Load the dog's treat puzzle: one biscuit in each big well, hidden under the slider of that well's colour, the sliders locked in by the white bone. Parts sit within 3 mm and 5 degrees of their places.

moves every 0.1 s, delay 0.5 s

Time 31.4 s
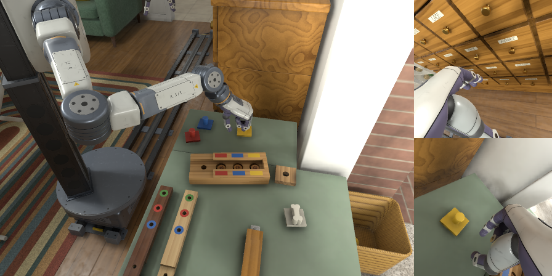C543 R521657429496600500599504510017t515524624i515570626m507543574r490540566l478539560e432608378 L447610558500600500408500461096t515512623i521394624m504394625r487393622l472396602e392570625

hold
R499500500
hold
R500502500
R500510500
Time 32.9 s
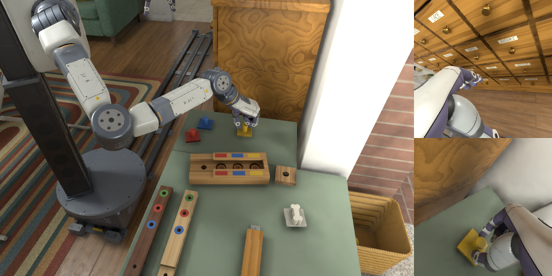C543 R528666441500600500599500514009t515529625i515563626m507543574r490540566l478539560e437621387 L447610558500600500408500461096t515512623i521394624m504394625r487393622l472396602e391570625

R499493499i502488496m500500497r500500497
R498481498m500500497r500500497l501500498
R493471490499499500500m500500497r500500497l500500498
R485467480
R479475474498499500500t502511497m500500497r500501497l500500498
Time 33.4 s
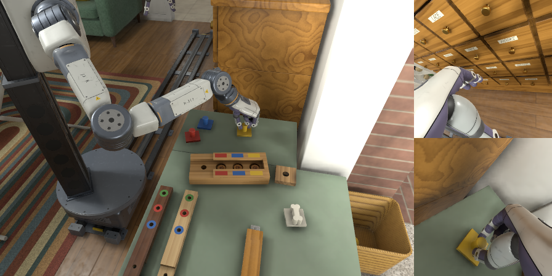C543 R528666441500600500599500514005t515531625i516559626m507543572r490540564l479539558e437621387 L447610558500600500408500461096t515512623i521394624m504394625r487393622l472396602e391570625

R481487476498499500500e484457475
R484496479498499501500m500500497r500501498l500501498e487448478
R486499482e495429484
R486499483499499500500m500501497r499501498l500501498
R481499478498498500500
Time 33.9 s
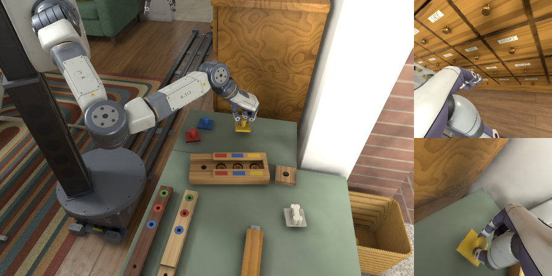C543 R525657437500600499599500514005t514531624i516559626m507544568r490540560l479539555e435614382 L447610558500600500408500461096t515512623i521394624m504394625r487393622l472396602e391570625

R474499470497498501500
R469499460497498501500t501512497r500502499l500501499
R465499456497498500500
R464501455497498500500
R467503459497498501500
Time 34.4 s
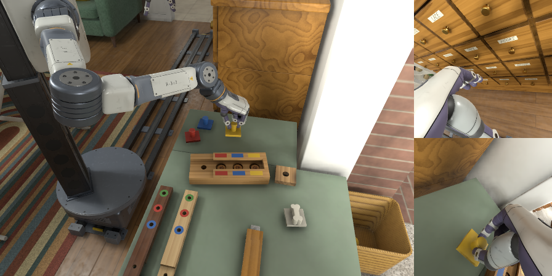C543 R516653425501600496599500516005t515531624i516559626m507544564r490541557l478541552e431571374 L447610558500600500408500461096t515512623i521394624m504394625r487393622l472396602e391570625

R473505466497499501500
R480508475498499501500
R487509484
R494505492
R498502497
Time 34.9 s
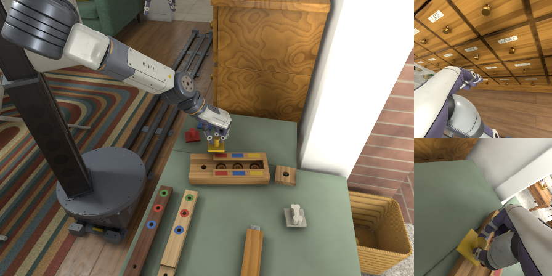C543 R499653405501600491598501520006t515531624i516559626m507545563r490543556l478542551e420548377 L447610558500600500408500461096t515512623i521394624m504394625r487393622l472396602e391570625

hold
hold
R500504500499501499500
R501507500
R501507501
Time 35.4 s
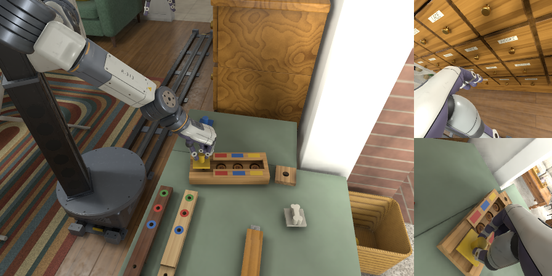C543 R492656396500599489598503521006t515531624i516559626m507545563r490543556l478542551e416547375 L447610558500600500408500461096t515512623i521394624m504394625r487393622l472396602e391570625

R501505501500501500500
R500504500503501500500
R500503499507500500500
R500503496509500500500
R500503496508500500500t502509497i502491497
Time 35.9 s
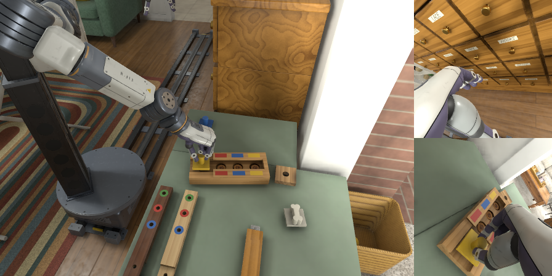C543 R492657396500599488598502520006t515531624i516559626m507545563r490543556l478542551e415549374 L447610558500600500408500461096t515512623i521394624m504394625r487393622l472396602e391570625

R500503497505500500500t500503499i500497499
Rt500499500i500501500
Rt500497500i499503500
Rt500496500i499505500
hold
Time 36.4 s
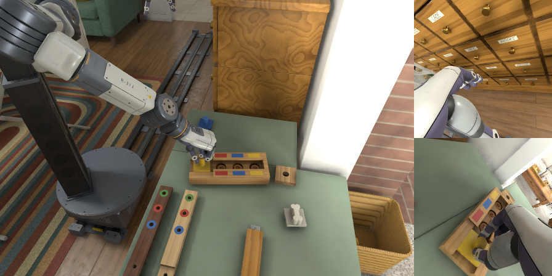C543 R492660395500600497598500519006t515531624i516559626m507545563r490543556l478542551e416551374 L447610558500600500408500461096t515512623i521394624m504394625r487393622l472396602e391570625

Rt500499500i500504500m500500502r500499502l500499501
Ri500502500m500497504r500496504l501497503
R502500501t500501500m500499507r500499505l501498505
R505500502m500500504r500499503
R511500503m500500503r500501505l500500502
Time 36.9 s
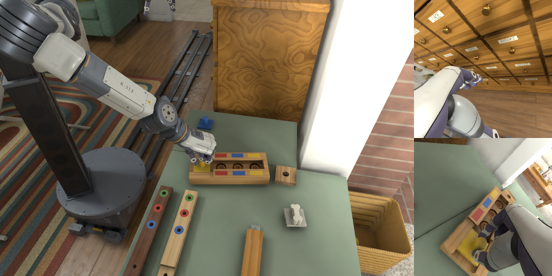C543 R492660395500600500598500519010t515528624i515562626m507545563r490543556l478542551e416551374 L447610558500600500408500461096t515512623i521394624m504394625r487393622l472396602e391570625

R519500503m499500502l500500502
R527500502
R533500500m500500502r500500502l501500502
R538500500m500500502r500499501
R541499500m500500502r500499501l500500502
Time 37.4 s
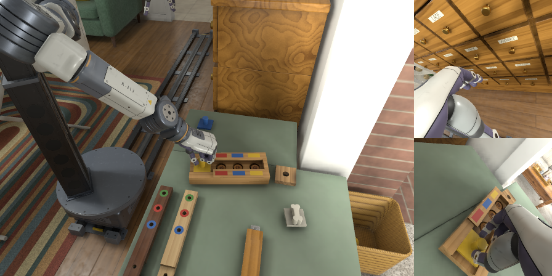C543 R493660395500600500598500519013t515527624i515566626m507543569r490541561l478539555e418551374 L447610558500600500408500461096t515512623i521394624m504394625r487393622l472396602e391570625

R541500500m500500502l500500501
R541500500m500501502l500500501
R537501500
R533501499
R527501499
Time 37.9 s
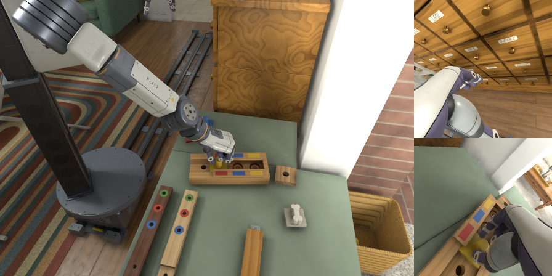C543 R507660396500600500598500520012t515527624i515567626m506543571r490541565l479539558e431549381 L447610558500600500408500461096t515512623i521394624m504394625r487393622l472396602e392570625

R520500499
R512500500
hold
R501500500
hold
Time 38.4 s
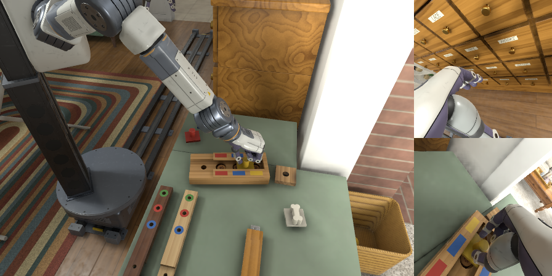C543 R528660396500600500598500520013t515527624i515567626m506544574r490540565l478539559e454550400 L447610558500600500408500461096t515512623i521394624m504394625r487393622l472396602e391570625

hold
R499499500t501495500i500504500r500500501
R497497500t501494500
R497492500t500496500
R498487501t499500500i500501500
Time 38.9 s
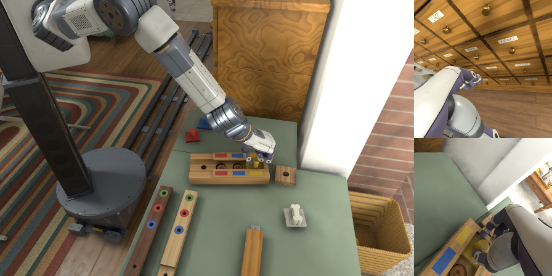C543 R532660396500600500598500520013t515527624i515567626m506544574r490540565l478539559e456551402 L447610558500600500408500461096t515512623i521394624m504394625r487393622l472396602e391570625

R496482507t500501500
R490481515t500501500
R480485528500502500500
R471492541500503500500
R464498549500504501500
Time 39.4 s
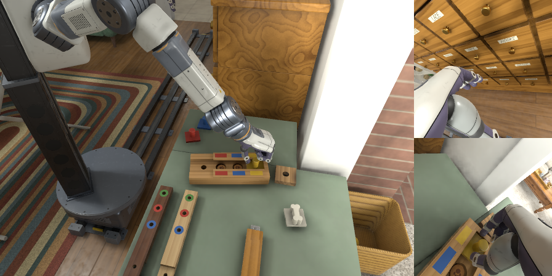C543 R531658396501600500598499519020t515522624i515570626m506544574r490540566l478539559e455549403 L447610558500600500408500461096t515512623i521394624m504394625r487393622l472396602e391570625

R463500552500505501500e467516457
R463500553500505500500e475524464
R464500553500505500500e486525475
R464500553500506500500e497524486
R464502551500506500500e506524494
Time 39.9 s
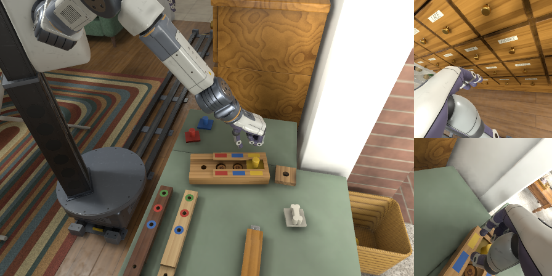C543 R522651409501600500599499517018t515523624i515570626m506544574r490540566l478539559e444542394 L447610558500600500408500461096t515512623i521394624m504394625r487393622l472396602e391570625

R468508545500505501500e514525500
R474513537500503501500e520522507
R482517526
R489518516500501500500
R495512507
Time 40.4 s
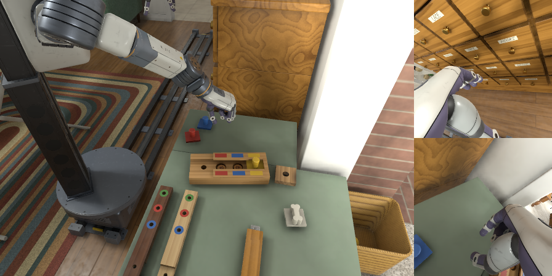C543 R504651436501600500600499507018t515523624i515570626m506544574r490540566l478539559e437554382 L447610558500600500408500461096t515512623i521394624m504394625r487393622l472396602e391570625

hold
hold
hold
hold
R500509500
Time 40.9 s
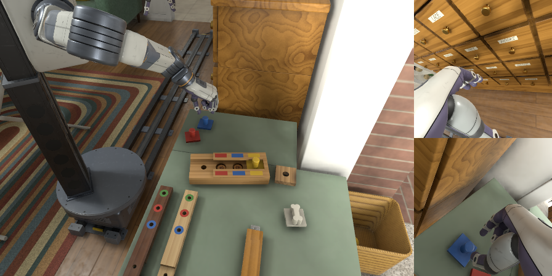C543 R494657450500600500600500503018t515523624i515570626m506544574r490540566l478539559e445561385 L447610558500600500408500461096t515512623i521394624m504394625r487393622l472396602e392570625

R500517500
R500520499
R501515500t500506500i500493500
R500509500t500512500i500487500
R500504500t500510500i500490500
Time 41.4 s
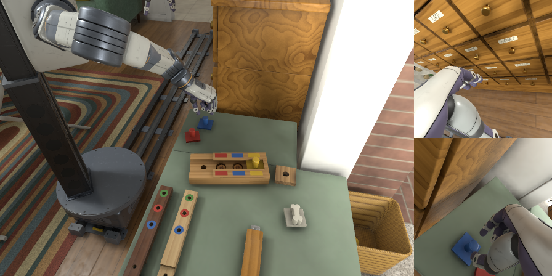C543 R494658451500600500600500503018t515523624i515570626m506544574r490540566l478539559e446562386 L447610558500600500408500461096t515512623i521394624m504394625r487393622l472396602e391570625

Rt501505499i501493498r500500499
Rt501508497i502491496m500500497r500500497l500500498
Rt501511496i502489495l501500497
Rm500500497r500500497
R500500500i501490497m500500497r500500497l501501497
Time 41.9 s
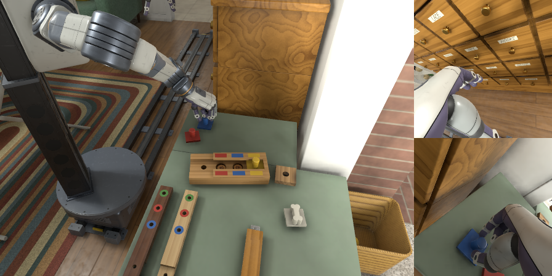C543 R494666451500600500600500503007t515531625i515562626m506544574r490540566l478539559e449565388 L447610558500600500408500461096t515512623i521394624m504394625r487393622l472396602e391570625

R500494499m500500497r500500497
R500483497m500500497r500500497l500501498
R500476492500499500500m500500497r500500497l500500498
R499475485499498500500
R499477480499498501500m500500497r500501497l500501498e472490482
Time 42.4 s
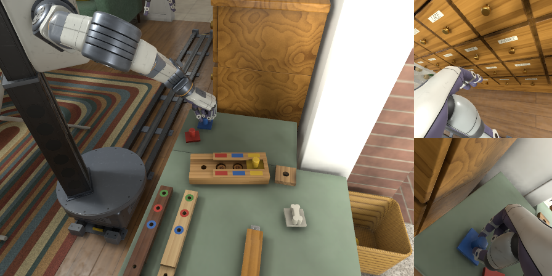C543 R494666451500600500600500503005t515532624i516560625m506544571r490540563l479539556e449565388 L447610558500600500408500461096t515512623i521394624m504394625r487393622l472396602e391570625

R499482472498497501500e475473492
R500489460497496500500m500500497e476459499
R499495449496495500500m500501498r499501499l500501499e476457503
R498498443495494500500e477462504
R498500441495494501500e479469504
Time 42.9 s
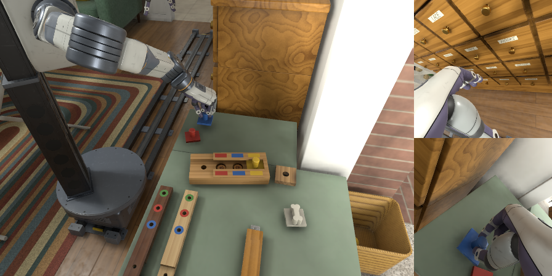C543 R494658447500600499600500504005t515533624i515561625m507544567r490540559l479540553e442564382 L447610558500600500408500461096t515512623i521394624m504394625r487393622l472396602e391570625

R498501442496494501500r500501499e481478503
R499501445496495501500e484485501
R499503452496496500500e487493498
R499505461497497500500e491500496
R499508471e494505495
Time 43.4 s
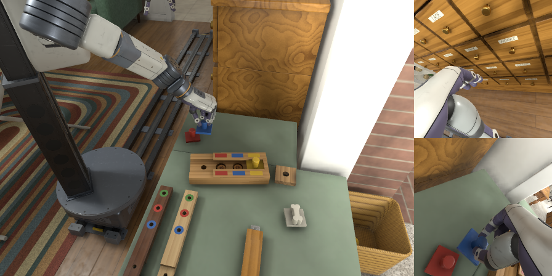C543 R493653424500600493599501513005t515533624i515561625m507545563r490542556l478542551e427544381 L447610558500600500408500461096t515512623i521394624m504394625r487393622l472396602e391570625

R499507481e497506495
R500505491e499504497
R500501498e500501499
hold
hold
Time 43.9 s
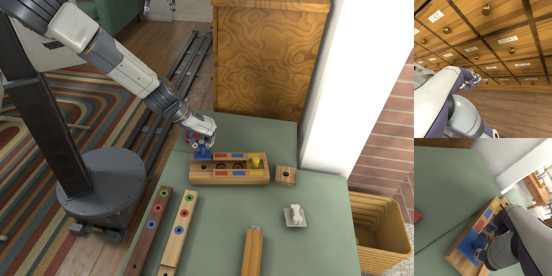C543 R492654401500599488598502520005t515533624i515561625m507545563r490543556l478542551e422541381 L447610558500600500408500461096t515512623i521394624m504394625r487393622l472396602e391570625

R500504501
R499507501500500499500
R499507501
R500504501
R500504500503500500500
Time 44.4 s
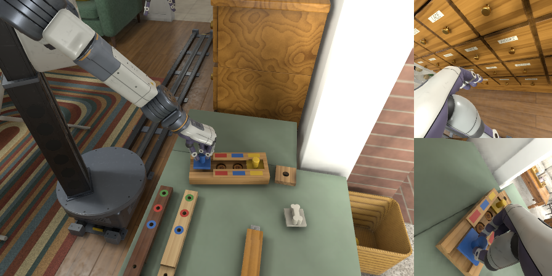C543 R492656396500599488598502520005t515533624i515561625m507545563r490543556l478542551e421543379 L447610558500600500408500461096t515512623i521394624m504394625r487393622l472396602e391570625

R500505499507500501500
R500505498509500501500
R500505497509500500500t502508498i501492498
R500503498t500503499i500497499
R500502499502500500500t500499500i500501500
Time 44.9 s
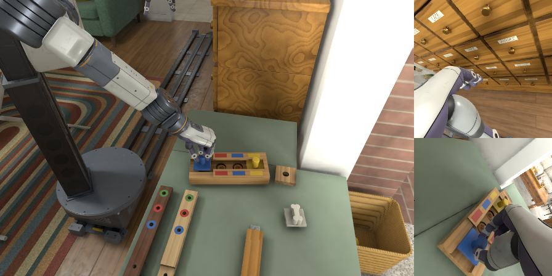C543 R492658396501599487598501520005t515532624i516561625m507545563r490543556l478542551e420545377 L447610558500600500408500461096t515512623i521394624m504394625r487393622l472396602e391570625

Rt500497500i500503500
hold
hold
Ri500501500m500500502r500499502l500499501
Ri500502500m500501504r500497503l500500503
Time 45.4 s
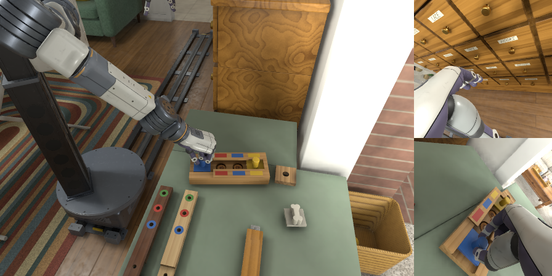C543 R492660395501600499598499520006t514532624i515561625m507545563r490543556l478542551e417549375 L447610558500600500408500461096t515512623i521394624m504394625r487393622l472396602e391570625

R501500501t501499501m500500505r500498506l500499503
R505500502m500498508r500499504l501498506
R511499502m500497505r500500503
R517499501m499499504r500500502
R523500501501500501500m499500502r500500502l500500502
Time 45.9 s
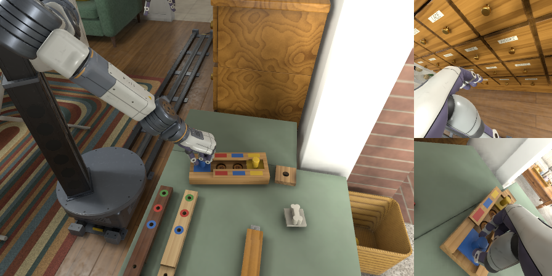C543 R492660395501600499598499520010t514529624i515564625m507545564r490542557l478541552e418549375 L447610558500600500408500461096t515512623i521394624m504394625r487393622l472396602e391570625

R529501501r500500502
R532500501r500500502
R533499500r500500502
R532499500
R529500500
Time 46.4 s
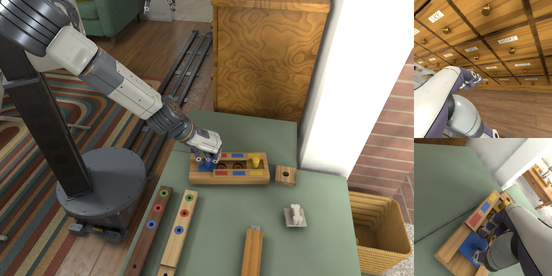C543 R498660396500600500598500520011t515528625i516566625m506543573r490540563l479539558e424549377 L447610558500600500408500461096t515512623i521394624m504394625r487393622l472396602e392570625

R524500500
R518500500
R511500500
R505500500
Rm500501501
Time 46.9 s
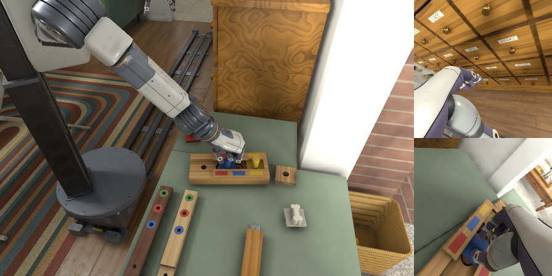C543 R514660396500600500598500520011t515528625i516566625m506543573r490540566l478540559e438549385 L447610558500600500408500461096t515512623i521394624m504394625r487393622l472396602e391570625

hold
hold
hold
R499499500t500495500i500505500
R498497500i499505500
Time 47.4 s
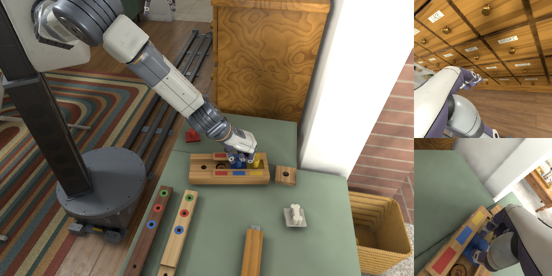C543 R519660396500600500598500520011t515528625i516566625m506543573r490540566l478540559e443550388 L447610558500600500408500461096t515512623i521394624m504394625r487393622l472396602e391570625

R498492500
R498487501t500499500i499500500
R494482506
R487480514500499500500
R476485525500498500500
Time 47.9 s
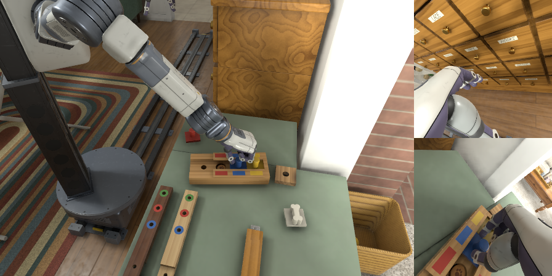C543 R519660396500600500598500520017t515525625i516569625m506544574r490540566l478540559e442550388 L447610558500600500408500461096t515512623i521394624m504394625r487393622l472396602e391570625

R466492536500496500500
R459498542500493500500
R457500545500492500500
R457501546500491500500e483499491
R458502545500492501500e488501493
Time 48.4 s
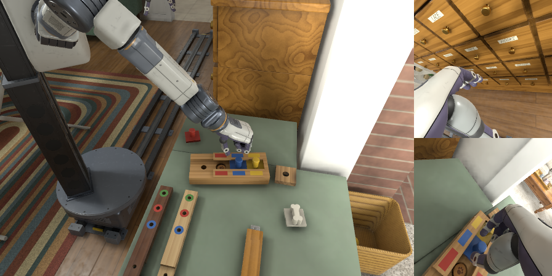C543 R514652401500600500598500521018t515524625i515570625m506544574r490540566l478540559e437542389 L447610558500600500408500461096t515512623i521394624m504394625r487393622l472396602e391570625

R462507540500493501500e493508491
R468512534500494501500e498516489
R478517523e503521490
R487518514501498500500e505521491
R494512507e503514494
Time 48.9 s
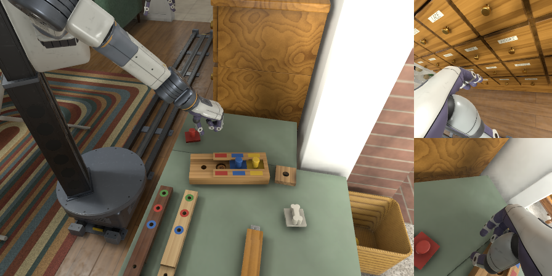C543 R495651421501600500595499533018t515524625i515570625m506544574r490540566l478540559e428541384 L447610558500600500408500461096t515512623i521394624m504394625r487393622l472396602e391570625

Re501506498
hold
hold
hold
hold
